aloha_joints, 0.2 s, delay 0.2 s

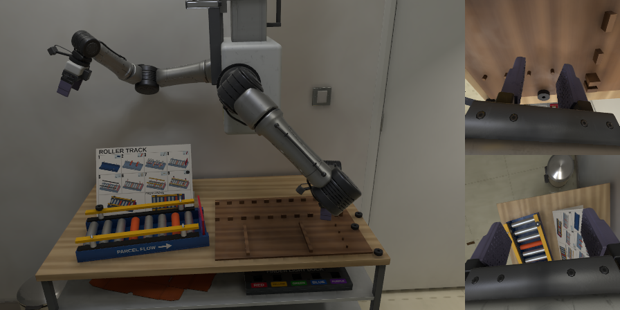R joints 77 18 -52 90 48 -107 52, 635 -90 539, 50 0 -87, 0 -100 0, 94. L joints -45 26 -89 102 -46 -80 82, -278 64 77, 1 0 -100, -29 -96 0, 43. Torso joints 520. Base. Camera 95 1270 810, -2 -93 -37, -100 4 -3
[-0.782, 0.461, -1.556, 1.789, -0.801, -1.389, 1.437, 0.46, 1.349, 0.308, -0.904, 1.569, 0.831, -1.868, 0.903, 1.00, 0.520, 0.000, 0.000, 0.000]

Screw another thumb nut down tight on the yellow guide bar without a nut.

[-0.899, 0.390, -1.536, 1.488, -0.953, -1.258, 1.941, 0.46, 1.348, 0.308, -0.905, 1.570, 0.830, -1.867, 0.903, 1.00, 0.521, 0.000, 0.000, 0.000]
